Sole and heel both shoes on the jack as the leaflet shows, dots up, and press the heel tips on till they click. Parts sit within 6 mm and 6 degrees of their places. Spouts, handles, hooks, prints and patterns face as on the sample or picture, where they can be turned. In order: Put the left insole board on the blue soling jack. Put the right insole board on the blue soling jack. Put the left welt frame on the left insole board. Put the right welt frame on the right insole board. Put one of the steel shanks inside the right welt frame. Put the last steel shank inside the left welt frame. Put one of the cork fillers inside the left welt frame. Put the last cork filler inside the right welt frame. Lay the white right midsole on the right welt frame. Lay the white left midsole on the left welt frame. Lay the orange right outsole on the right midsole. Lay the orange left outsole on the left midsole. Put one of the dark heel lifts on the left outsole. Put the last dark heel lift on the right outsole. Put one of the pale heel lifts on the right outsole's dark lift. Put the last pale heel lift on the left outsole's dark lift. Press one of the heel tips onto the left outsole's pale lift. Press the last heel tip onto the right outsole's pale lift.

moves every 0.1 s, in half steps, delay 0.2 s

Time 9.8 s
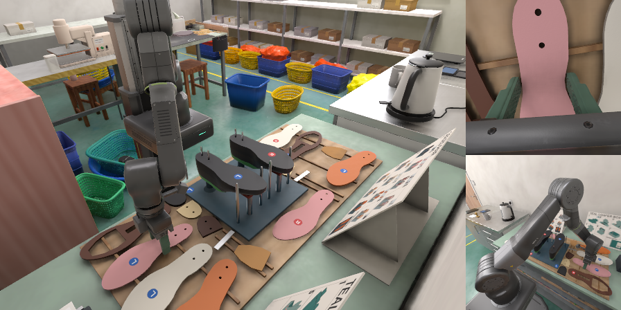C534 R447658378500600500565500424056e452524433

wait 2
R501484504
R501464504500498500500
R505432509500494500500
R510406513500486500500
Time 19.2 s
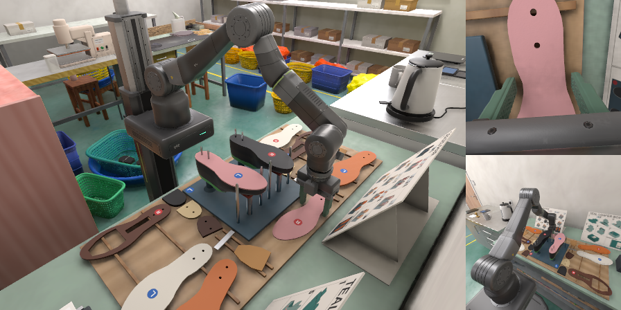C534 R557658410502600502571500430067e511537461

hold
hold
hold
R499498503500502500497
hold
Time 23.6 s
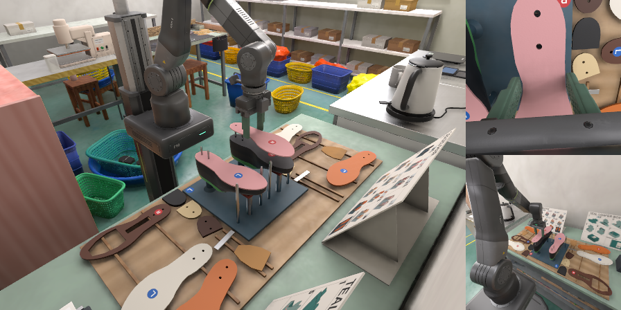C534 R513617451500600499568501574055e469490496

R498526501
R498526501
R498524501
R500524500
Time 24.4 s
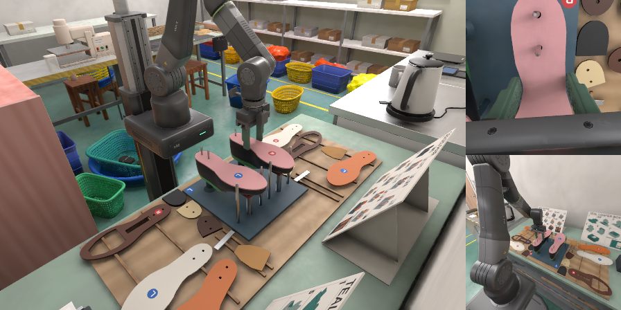C534 R513626451500600499566501575055e476493493

R498500501500502500509
hold
hold
hold
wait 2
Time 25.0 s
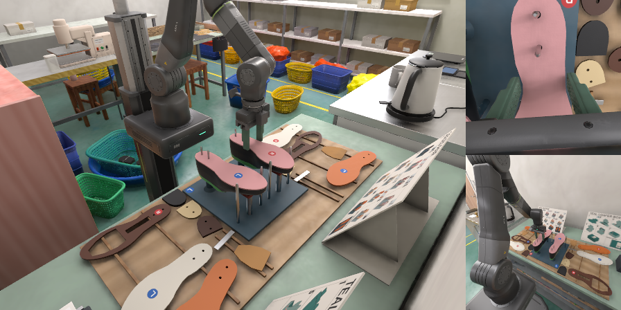C534 R513626451500600499567501574064e476493493

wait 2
R501486502500498500508
R501472504500496500500
R508458510500490500500
R520454518500480500500
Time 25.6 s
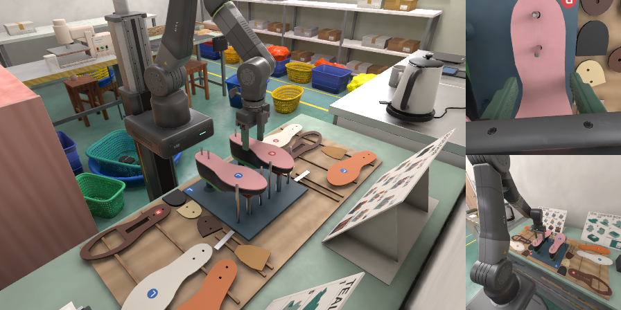C534 R513625451500600499566501575064e474492494

R536466531500466500500
R549486543500452500500
R561508551500442500500
R566528558503436501500
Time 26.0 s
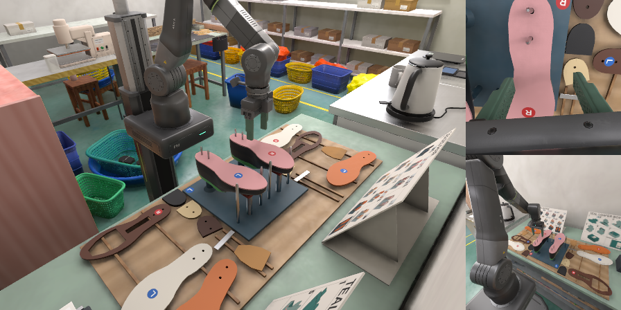C534 R519617456500600499551501586072e472490499

R568540559503432501500
R568548559500432500500
R568552559499434498500
R566556558502436499500
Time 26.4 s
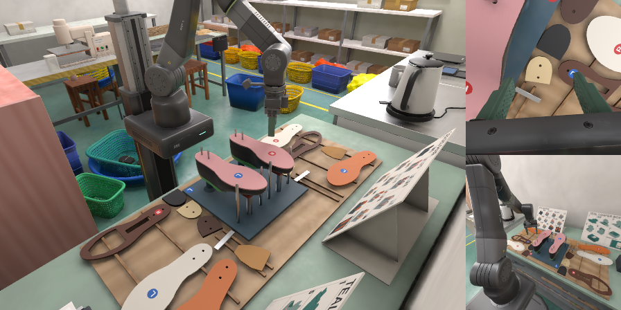C534 R533623468499600500505500600072e485495502

R565560556502436499500
R564562554502438499500
R558556550500442500500
R550550545499450498500
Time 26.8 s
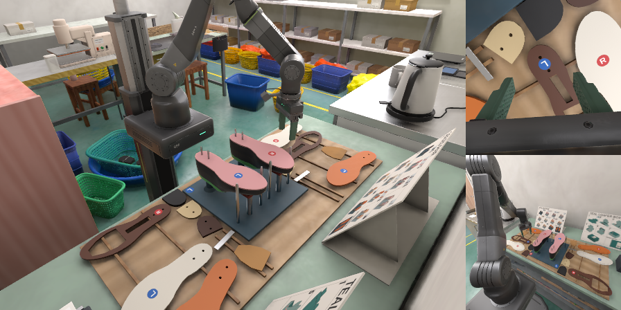C534 R548636481499600500458500591072e500505506

R535536534501464497500
R521522520502478499500
R507508508500490500500
R501500502499496498500
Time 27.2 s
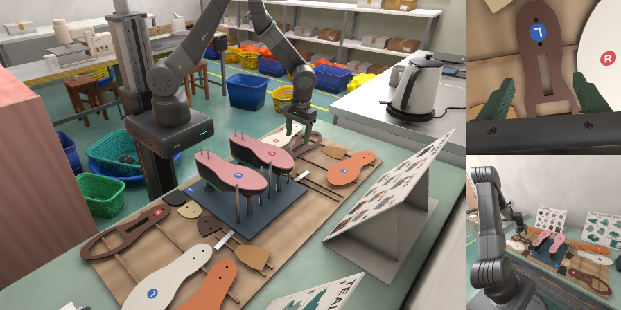C534 R558646489500600500431500572072e509512510

R498498501
hold
R497502499
R499518498
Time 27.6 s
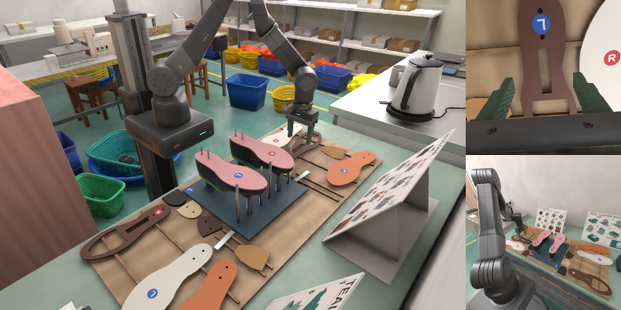C534 R559647490500600500428500570072e509512510

R499536498
R499546498
R498544501
R496530501
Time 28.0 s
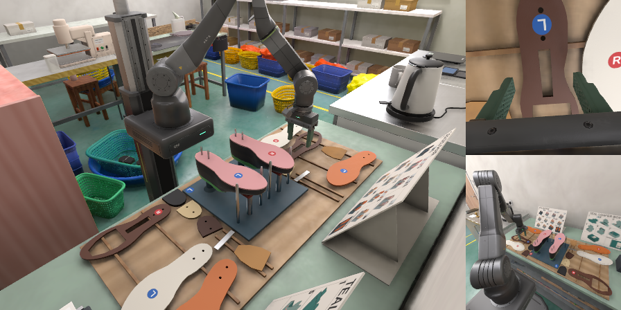C534 R559652490500600500429500570072e514517510

R497514499
R497502499
hold
hold
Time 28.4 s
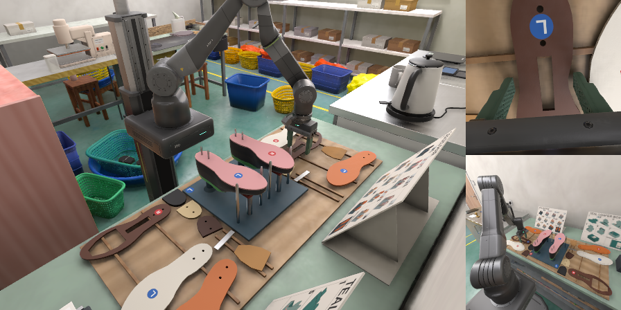C534 R559658489500600500429500570072e516519510

hold
hold
R497498499
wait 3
R497498499500500500497
R497498499500500500496
hold
R498498501500500500497
